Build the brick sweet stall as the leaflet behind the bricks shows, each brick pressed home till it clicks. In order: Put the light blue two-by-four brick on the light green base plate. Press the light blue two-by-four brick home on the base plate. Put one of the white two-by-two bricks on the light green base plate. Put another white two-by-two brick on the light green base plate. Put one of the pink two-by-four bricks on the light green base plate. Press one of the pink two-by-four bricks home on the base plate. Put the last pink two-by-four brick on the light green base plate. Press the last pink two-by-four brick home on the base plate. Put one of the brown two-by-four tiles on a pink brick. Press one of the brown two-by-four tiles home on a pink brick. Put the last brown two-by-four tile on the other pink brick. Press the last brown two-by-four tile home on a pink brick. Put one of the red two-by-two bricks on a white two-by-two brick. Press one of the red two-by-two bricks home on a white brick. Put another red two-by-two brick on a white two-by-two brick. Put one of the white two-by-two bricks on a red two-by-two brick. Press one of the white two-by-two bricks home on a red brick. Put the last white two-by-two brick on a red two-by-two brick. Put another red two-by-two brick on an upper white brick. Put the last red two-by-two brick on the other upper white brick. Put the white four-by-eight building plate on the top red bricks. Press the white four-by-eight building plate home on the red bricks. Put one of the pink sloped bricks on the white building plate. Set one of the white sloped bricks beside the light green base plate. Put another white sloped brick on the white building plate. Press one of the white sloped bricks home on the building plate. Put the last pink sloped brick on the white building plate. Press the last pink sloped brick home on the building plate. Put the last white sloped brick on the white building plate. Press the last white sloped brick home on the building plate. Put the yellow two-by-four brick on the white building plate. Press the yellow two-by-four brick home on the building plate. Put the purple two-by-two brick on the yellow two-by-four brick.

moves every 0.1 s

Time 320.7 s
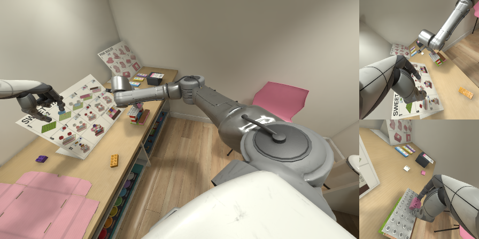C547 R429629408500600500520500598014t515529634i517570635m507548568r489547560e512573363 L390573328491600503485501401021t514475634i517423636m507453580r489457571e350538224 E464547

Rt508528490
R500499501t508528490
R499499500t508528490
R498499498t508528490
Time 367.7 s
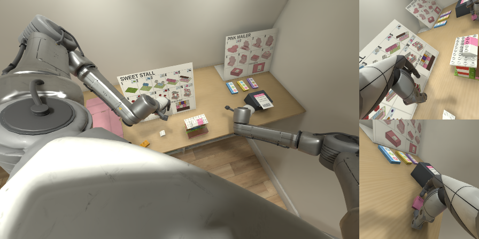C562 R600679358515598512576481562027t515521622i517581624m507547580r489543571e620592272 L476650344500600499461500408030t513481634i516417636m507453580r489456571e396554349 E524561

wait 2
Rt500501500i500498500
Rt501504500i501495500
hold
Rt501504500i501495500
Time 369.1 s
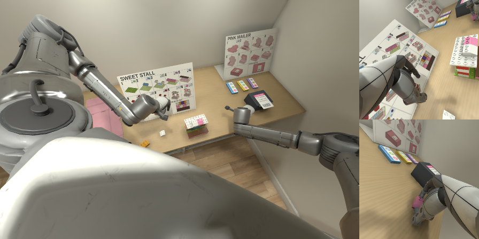C562 R600679358515598512576481562015t516527622i518571622m507547577r489544569e620592272 L476650345500600499461500408030t513481634i516417636m507453580r489456571e396554349 E524561

Rt501508498m500500497r500500497
Rt501508498m500500497r500500497
Rt501508498i501494499m500500497r500500497
hold
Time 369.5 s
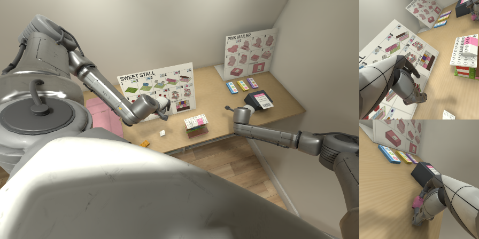C562 R600679358515598512576481562015t516527622i518570623m507547573r489544565e620592272 L476650345500600499461499408030t513481634i516417636m507453580r489456571e396554349 E524561

Rt500508498m500500497r500501497
R500498499
R500491499t501508498m500500497r500501497
R499482498500499500500
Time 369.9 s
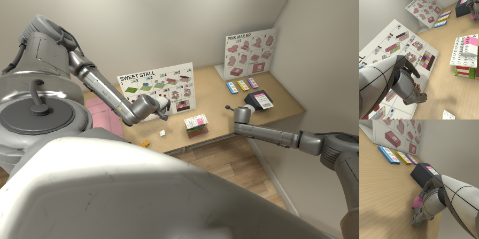C562 R600677358515598512576481562015t516527622i518570623m507547570r489545562e620591272 L476650344500600499461499408030t513481634i516417636m507453580r489456571e396554349 E524561

R492473496500496500500t500508498m500501498r500501498
R483468493500493500500e511482500
R469469489500488501500e509482502
R459474485499485501500e507485502
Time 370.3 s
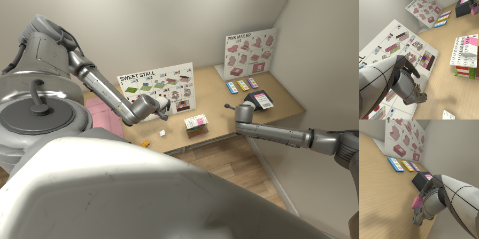C562 R591665355513598514567481572015t516527622i518570623m507548568r489546561e625585272 L476650344500600499461499408030t513481634i516417636m507453580r489456571e396554349 E524561

R452479483498482502500e503490503
R451482483498481502500e501492504
R450483482498481502500e499493506
R449484482498481501500e497493509
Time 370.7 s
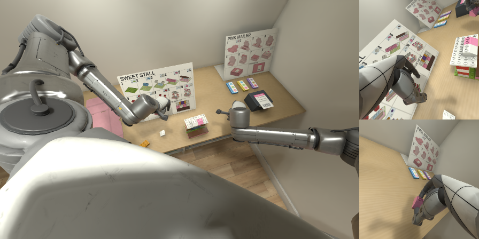C562 R571657348508599514547484587015t516527622i518570623m507548568r489546560e626581273 L476650345500600499461499408030t513481634i516417636m507453580r489456571e396554349 E524561

R450484482498480501500e495493511
R450483483498480501500e494492512
R450483483498481502500e492492514
R450483483498481501500e489494516
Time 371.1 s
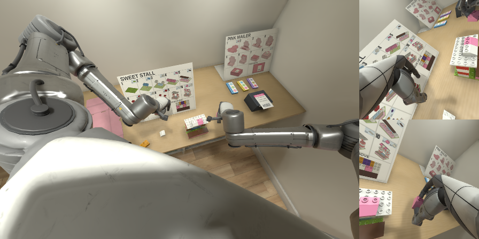C562 R550651341503599513521486597015t516527622i518570623m507548568r489546560e623579278 L476650345500600499461500408030t513481634i516417636m507453580r489456571e397554349 E524561

R450484483498481501500e488493518
R450484483497481501500e486491520
R451483482497481501500e483490521
R451483483498481501500e482490521
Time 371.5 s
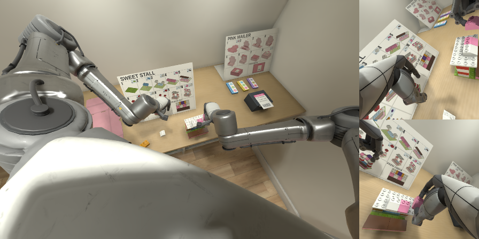C562 R532645335500599511498489599015t516527622i518570623m507548568r489546560e617576286 L476650345500600499461499408030t513481634i516417636m507453580r489456571e397554349 E524561

R452486483498481501500e478491522
R455491484498482500500
R464502487498486500500
R474513490499490500500
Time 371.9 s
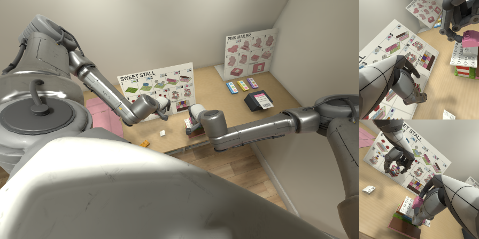C562 R512643329498600507472492596015t516528622i518570623m507548568r489546560e608574294 L477650345500600499461500408030t513481634i516417636m507453580r489456571e397554349 E524561

R487519494500494501500
R495518497e496511498
R500511499e499504499
Rt500508498m500501499r500501500e500500500
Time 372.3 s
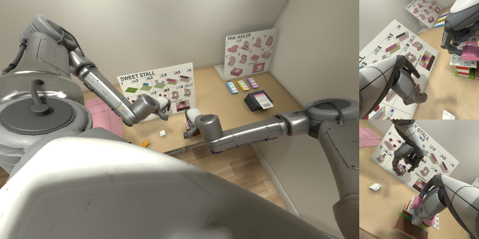C562 R510649328497600507469492595015t516528622i518570623m507548568r489546560e605578294 L477650344500600499461499408030t513481634i516417636m507453580r489456571e397554349 E524561

R500500498500500500500t500508498
Rt500508498
Rt500508498
R500501498503504501500t500508498
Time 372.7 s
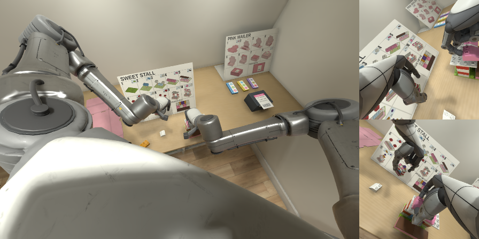C562 R510649328497600508469492595016t516528622i518570623m507549567r489546560e605578294 L477650345500600499461499408030t513481634i516417636m507453580r489456571e397554349 E524561

R500505497506507502500t500508498
R500510496505505502500t500508497
R501512498t500508497
R503511500
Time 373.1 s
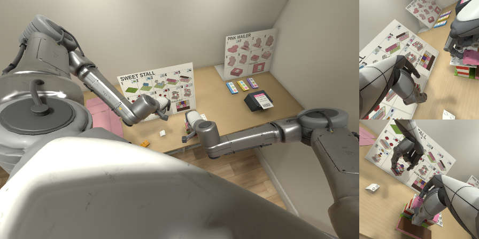C562 R509653328496599513475486596016t516528622i518570623m507549567r489546560e604586291 L477650345500600499461500408030t513481634i516417636m507453580r489456571e397554350 E524561

R505509500
R504505500
R503503500
R501501500
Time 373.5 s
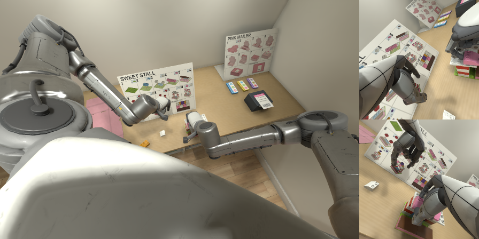C562 R511656328496599513475486596016t516528622i518570623m507549567r489546560e605587290 L477650345500600499461500408030t513481634i516417636m507453580r489456571e397554349 E524561

R500501501
R500500502
R500500502
R499500502
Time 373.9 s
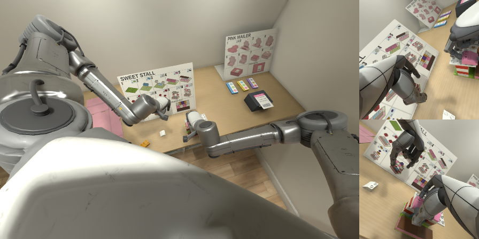C562 R510656329496599513475486596016t516527622i518570623m507549567r489546560e605587290 L477651345500600499461499408030t513481634i516417636m507453580r489456571e397554350 E524561

R499500502
R500501501
R501502499
R501503498
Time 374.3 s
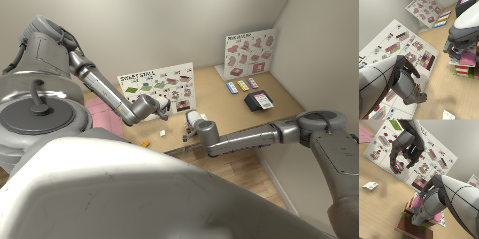C562 R510656330496599513475486596015t516528621i518570623m507549567r489546560e604587290 L477650345500600499461500408030t513481634i516417636m507453580r489456571e397554350 E524561

hold
R500501498
R500499498t500506499i500496499
Rt500502500i500499500
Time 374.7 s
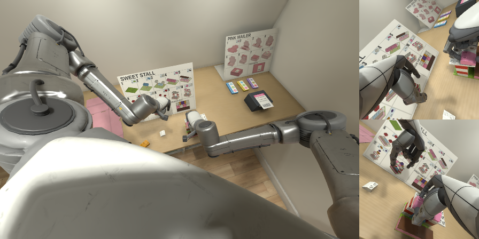C562 R510656329496599513475486596016t516528622i518570623m507549567r489546560e604587290 L477651345500600499461499408030t513481634i516417636m507453580r489456571e397554349 E524561

Rt500499500i500501500
hold
Rt500499500i500501500
Rt500498500i500501500
Rt500497500i500502500
Rt500499500
R501499499i499503500m500499503r500499503
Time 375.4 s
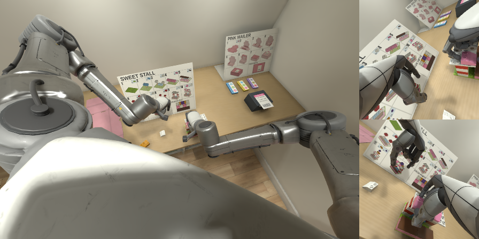C562 R510656329496599513475486596020t516525622i518574623m507549567r489546561e604588290 L477650345500600499461499408030t513481634i516417636m507453580r489456571e397554349 E524561

Ri499503500m500499506r500499506
R501498499t500500501m500499506r500499506
R500493499m500500507r500499506e500494503
R501487498499500500500m500500506r500498505e501488506
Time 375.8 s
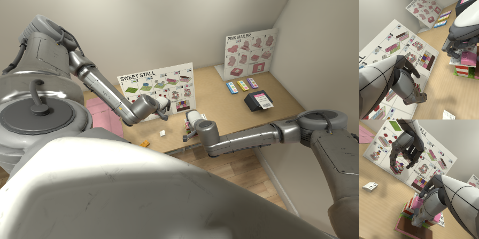C562 R510655329496599513475486596020t516525622i517576623m507548575r489545568e604587291 L476651345500600499461499408030t513481634i516417636m507453580r489456571e397555349 E524561

R505483495493500498500t500499500m500499506
R509484491487500496500r500499502
R507488493489500497500r500500501
R503495496
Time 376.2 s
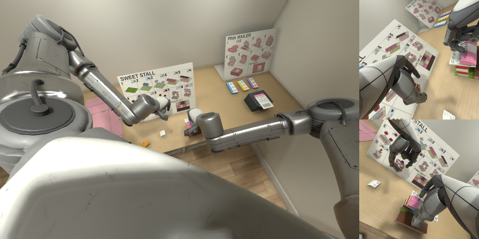C562 R513649327499600500475500597021t515524622i517576623m507547580r489543571e606578294 L477650345500600499461499408030t513481634i516417636m507453580r489456571e397554349 E524561

hold
Rt500502500i500499500
Rt501505500i501496500
hold
Rt501505500i501496500
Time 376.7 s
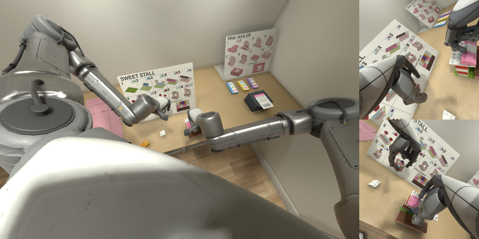C562 R513649327499600500475500597015t516529622i518573623m507547580r489544571e606577294 L477650344500600499461499408030t513481634i516417636m507453580r489456571e397554349 E524561

Rt501505500i500496500
Rt501505500i500496500
Rt501505500i500496500
Rt501505500i501496500
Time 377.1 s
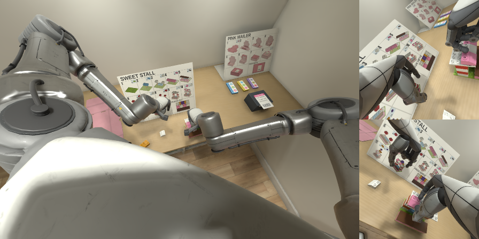C562 R513649327499600500475500597007t517534622i518568623m507547580r489544571e606577294 L477650345500600499461499408030t513481634i516417636m507453580r489456571e397554349 E524561

Rt501505500i501496500
Rt501505500i501496500
Rt501505500i500496500
Rt501505500i500496500
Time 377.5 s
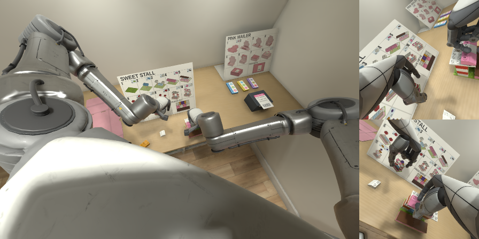C562 R513649327499600500475500597000t518541622i519564623m507547580r489544571e606577294 L477650345500600499461499408030t513481634i516417636m507453580r489456571e397554349 E524561

Rt501505500i500496500
Rt501505500i500496500
Ri500496500
Ri500496500
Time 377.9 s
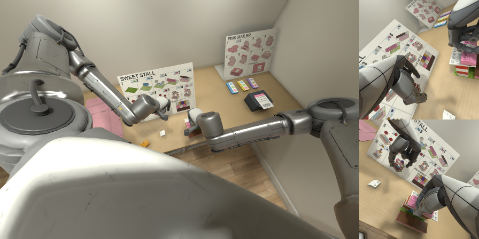C562 R513649327499600500475500597000t519545622i519560624m507547580r489544571e606577294 L477650345500600499461499408030t513481634i516417636m507453580r489456571e397554349 E524561

R501500498i500495500
R501506498t500503499i500498499
R501512499t501504499i501497498m500500498r500500498
R500514499i501497498m500500497r500500497
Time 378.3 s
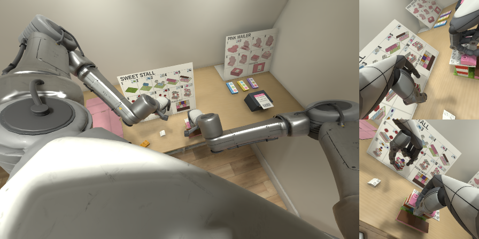C562 R513653327499600500475500597000t519546623i520558623m507547579r489544570e606579294 L477650345500600499461499408030t513481634i516417636m507453580r489456571e397554349 E524561

R500513498m500500496r500500497e497506499
R501512498m500500497r500500497e498503500
R502512499i500499500m500500497r500501498e498505499
Rt501504498m500501498r500501498e499506498
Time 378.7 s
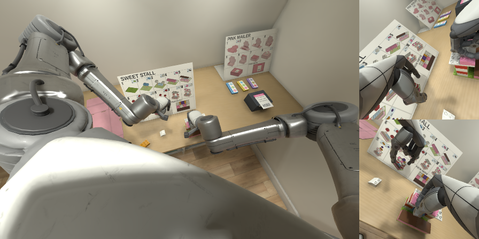C561 R513654327498600501474498597000t518544623i520555622m507547575r489544567e606581294 L477650345500600500461500408030t513481634i516417636m507453580r489456571e397554350 E524561

Rt501504498i500501501
hold
R503509499t501504499i500502501m500500499
R502502499i500503501
R502495499t501504499
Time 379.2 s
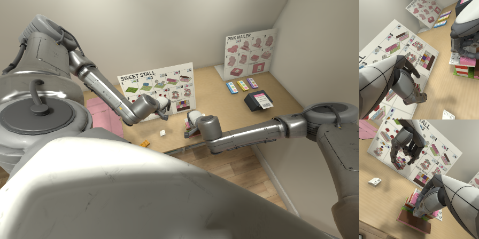C561 R513654327499600501474498597000t519544623i521556622m507548574r489545566e606581294 L477650345500600500461500408030t513481634i516417636m507453580r489456571e397554350 E524561

R501494500
R500495499499500499500
hold
hold
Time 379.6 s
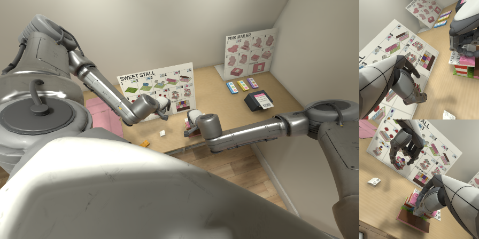C562 R513653327500600500475500597000t519545622i520559623m507547573r489545566e605579294 L477650344500600499461499408030t513481634i516417636m507453580r489456571e397554349 E524561

hold
hold
Li500498500
Lt499506501i500491501
Lt497517501i499481501
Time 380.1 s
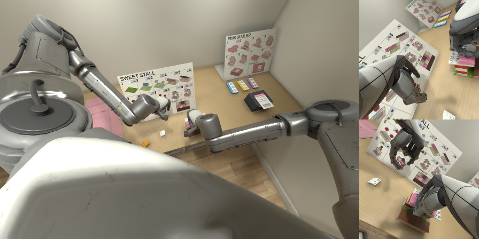C562 R513653327500600500475500597000t519545622i520559623m507547573r489545566e605579294 L477650344500600499461499408032t513482634i516415636m507453580r489456571e397554349 E524561

Lt496524500i500478500
Li500480498
Lt498514498
hold
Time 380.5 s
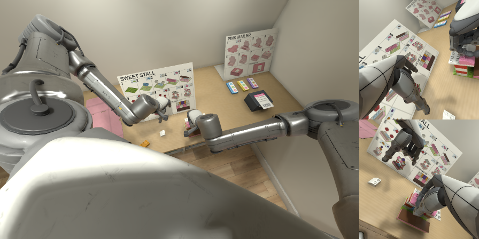C562 R513653327500600500475500597000t519545622i520559623m507547573r489545566e605579294 L477650344500600499461499408070t509508634i516391635m507453580r489456571e397554349 E524561

Ri500498499
hold
hold
Ri500498500
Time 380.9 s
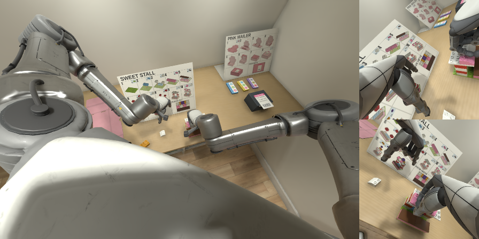C562 R513653327500600500475500597000t519545622i520559623m507547573r489545566e605579294 L477650345500600499461499408072t509510633i516390635m507453580r489456571e397554349 E524561

R501494499 L500500497501502500500t501494501i500502501
R501485499t501503499 L499502495501504500500t501491501i500506500
R507480498i500498499 L498504493501507499500t502488501i500509500
R519481497e518481494 L497506490502511499500t502489500i500510500
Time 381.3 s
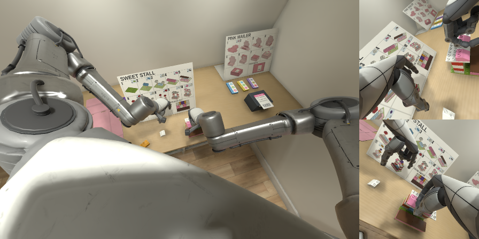C562 R515647326500600500475500597000t519546622i520559623m507547573r489545566e607576294 L476652343501600501455501411057t510500634i516398635m507453580r489456571e396555348 E524561

R534486496e531479484 L497508488503514498500t502490498i500510498
R548492495e541479473 L497510486503516498500t502490495i500511495e485507489
R556495494e545479465 L496511485503517498500t502490492i500511492e481508486
R559496494e544478460 L495511484503518497500t502490490i500510490e483505487
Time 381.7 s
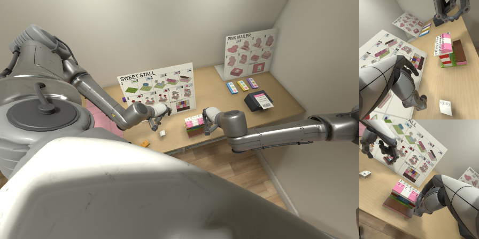C562 R534644325500600500475500597000t519546622i520559623m507547573r489545566e622568284 L474656338504600505435506424036t513486628i516413629m507453580r489456571e390558344 E524561

R559497494e541477457 L494511485503518496500t502492494i500506496e487502490
R558497494e537476456 L494512485502518496500t500495500i501505500m500500499r500500499
R558496494t500502499e533474455 L495511485502518497500t499503502i500500499m500500501r500500501
R559496494e528476454 L495511485502518497500t500501498i500502497
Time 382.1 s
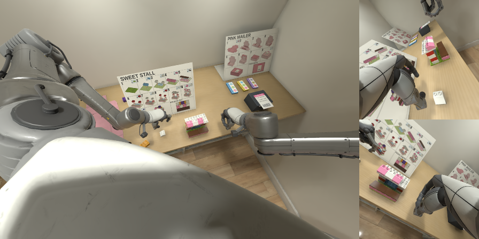C562 R558643323500600500474500597000t519546622i520559623m507547573r489545566e637558266 L472661332510599507418512443030t514483626i517418626m507453580r489456571e385559341 E524561

R559497494e524475455 L495511485502518496500t501499497m500500501r500500501
R559497494e519474458 L495511486501517496500t501496497
R557496495 L495510488501516497500t501494499i501505499m500500499r500500499
R556496495 L496508490501514497500t501489498i502511497m500500497r500500497
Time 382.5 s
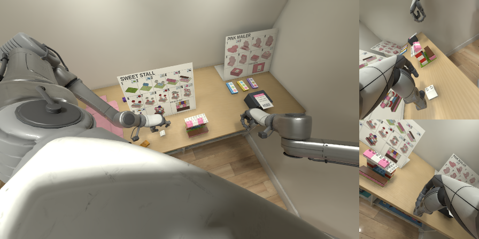C562 R582642321500600500474500597000t519545622i520559623m507547573r489545566e646548248 L470666327516598507408518465024t515478622i517422623m507453580r489456571e382560338 E524561

R551496495 L497506491500511498500t500499500i500499500m500499500r500501500
R545497496 L497505493500508498500i499496501m500500501r500500501
R536498497 L499503495500505499500t499505501
R527498497 L499501498
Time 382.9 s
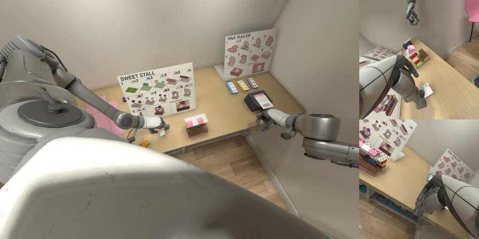C562 R599641320499600500474500597000t519545622i520559623m507547573r489545566e648542236 L469668325519598505405520475025t515478622i517420623m507453580r489456572e381561337 E524561

R517498498
R508499498
hold
hold
hold
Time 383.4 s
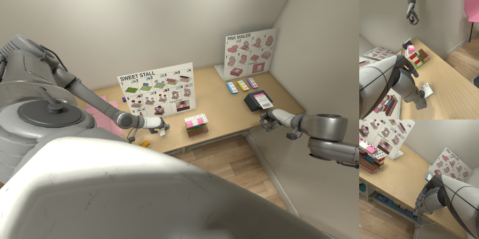C562 R603641319500600500475500597000t519545622i520559623m507547573r489545566e649540234 L469668325519598505405519474025t515478622i517420624m507453580r489456572e381561337 E524561

hold
hold
L500500499
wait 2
L499499499
hold
R500499499 L500500499
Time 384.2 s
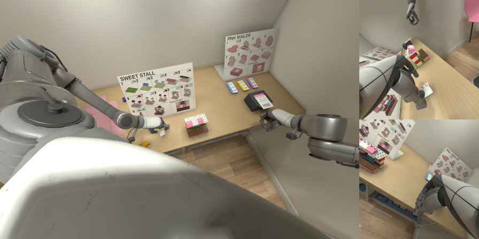C562 R602641319500600500475500597000t519545622i520559623m507547573r489545566e649540234 L469668325519598505405520474025t515478622i517420624m507453580r489456572e381561337 E524561

L501506499500499500500
L501512499500498500500
L500517499500497500500
L500519499500497500500
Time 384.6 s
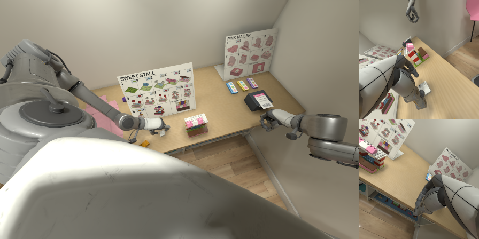C562 R602641319500600500475500597000t519545622i520559623m507547573r489545566e649540234 L470672325519598505406519472025t515478622i517420624m507453580r489456572e382565337 E524561

L500517499e508515503
L500514499e507511503
L500509499e505507502
Ri500499499 L500504499e503504501
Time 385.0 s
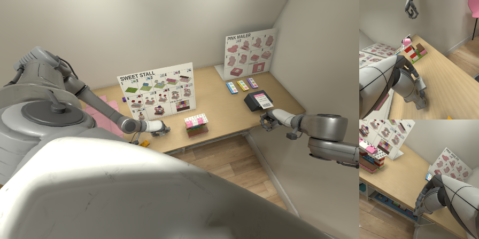C562 R603640319500600500475500597000t519545622i520559623m507547573r489545566e649540234 L470678325519598506406520471025t515478622i517420624m507453580r489456572e384570338 E524561

hold
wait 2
Lt500498500i500502500
Lt501495500i501505500
L500500499t501495500
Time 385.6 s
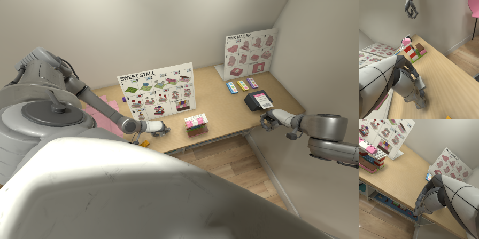C562 R602640319500600500475500597000t519546622i520559623m507547573r489545566e649540234 L470679325519598506406519471023t515477622i517422624m507453580r489456572e385570338 E524561

Lt501495500i501505500
Lt501495500i500505500
Lt501495500i500505500
Lt500499500i500501500
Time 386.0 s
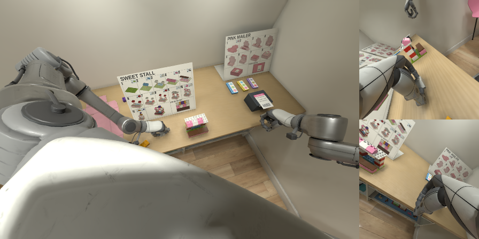C562 R602640319500600500475500597000t519546622i520559623m507547573r489545566e649540234 L470679325519598506406519471015t516472623i517427624m507453580r489456572e385570338 E524561

Lt500497499i500503499m500500499r500500499
Lt500494498i501506497m500500496r500500497
Ri500498499 Lt500492498i501508497
Lt500492498m500500496r500500497
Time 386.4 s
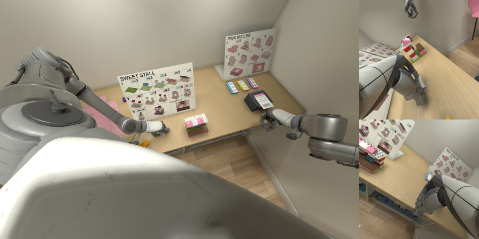C562 R602640319500600500475500597000t519546622i519559623m507547573r489545566e649540234 L470679325519598506406519471015t516472622i518428623m507453577r489456569e385570338 E524561

Lt500491498i501507498m500500497r500500497
Lt500491497m500500497r500500497
Ri501498500 Lt500491497m500500497r500500497
Lt500491497m500500497r500499497
